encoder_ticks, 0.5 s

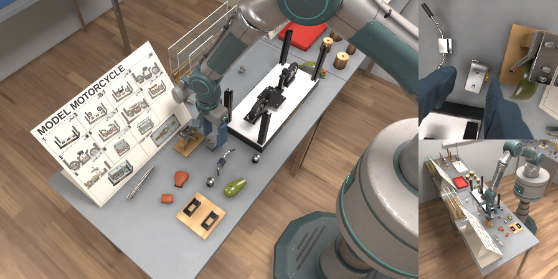R joints -12 57 95 0 28 107, 590 124 816, -1 0 -100, 100 -8 -1, 45. Torso joints 267. Base. Camera 192 595 1706, 36 -42 -83, -78 -62 -2
1907,2698,3129,2051,2368,3265,45,267,0,0,2048

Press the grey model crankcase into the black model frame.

1906,2751,3109,2038,2333,3287,45,267,0,0,2048
